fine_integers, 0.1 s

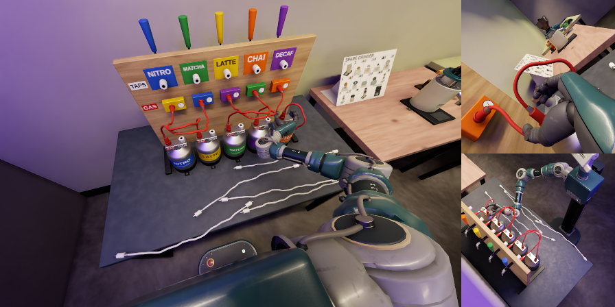R 589 -426 219, 94 -34 -3, -34 -94 6, 47, tips 18 16 123, 24 77 125, 6 77 125, -10 41 65, -21 39 61. Base. Head -16 56. Camera 121 -25 719, 54 -15 -83, -28 -96 0
58946,-42648,21947,20514,-2908,19661,4654,1817,1588,12332,2382,7744,12499,638,7739,12490,-1007,4057,6548,-2119,3888,6117,0,0,0,-2834,9776

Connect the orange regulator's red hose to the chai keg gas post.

57029,-42149,20535,20698,-2791,19540,5898,860,300,12324,2384,7723,12497,633,7718,12485,-1013,4026,6553,-2131,3921,6179,-3,2,3,-2828,9774
